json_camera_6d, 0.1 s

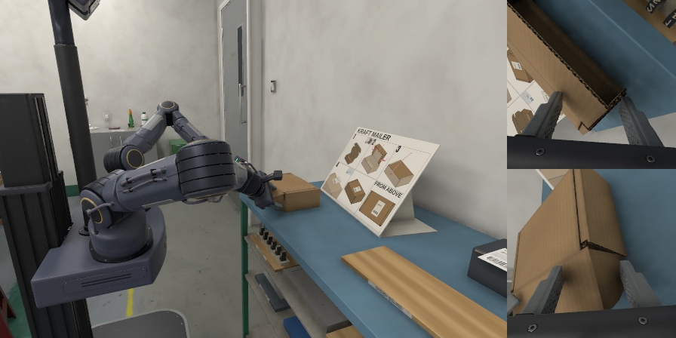R 76 97 975, 53 33 78, 22 84 -50, 62. L 6 50 1149, 84 54 1, -31 48 82, 63. Base. Camera 406, 0 -96 -26
{"right": {"position": [0.076, 0.097, 0.975], "rotation": [0.819, -0.437, -0.372, 0.217, 0.836, -0.504], "gripper": 0.062}, "left": {"position": [0.006, 0.050, 1.149], "rotation": [-0.438, 0.692, -0.574, -0.314, 0.480, 0.819], "gripper": 0.063}, "base": [0.000, 0.000, 0.000]}

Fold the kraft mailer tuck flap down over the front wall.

{"right": {"position": [0.077, 0.103, 0.977], "rotation": [0.835, -0.401, -0.377, 0.204, 0.862, -0.464], "gripper": 0.061}, "left": {"position": [0.008, 0.057, 1.150], "rotation": [-0.441, 0.664, -0.605, -0.303, 0.524, 0.796], "gripper": 0.063}, "base": [0.000, 0.000, 0.000]}
